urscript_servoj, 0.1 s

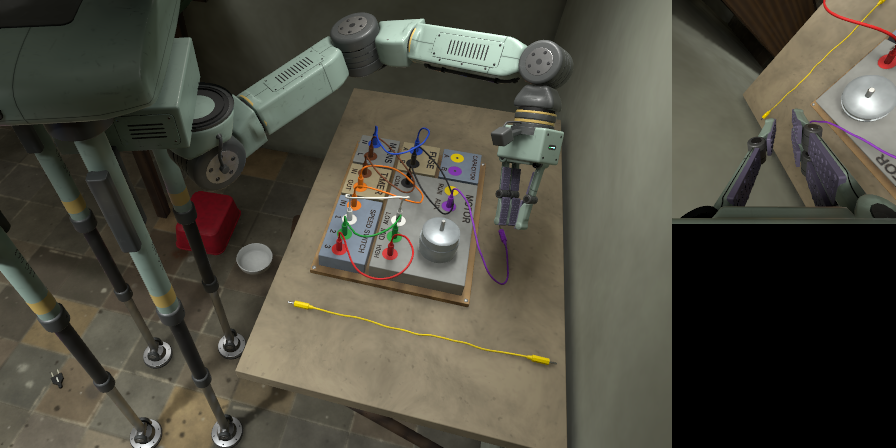R joints -36 105 81 79 42 83 108, 749 -196 192, -20 -61 -77, -48 74 -46, 20. Torso joints 604. Base. Camera 405 -749 845, 5 65 -76, 100 -8 0
servoj([-0.6366, 1.8286, 1.4064, 1.3808, 0.7346, 1.4406, 1.8852])
rq_move(213)
set_torso([0.604])
set_base([0.000, 0.000, 0.0000])

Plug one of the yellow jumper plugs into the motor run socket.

servoj([-0.4741, 1.8967, 1.4413, 1.3230, 0.8564, 1.4342, 1.9599])
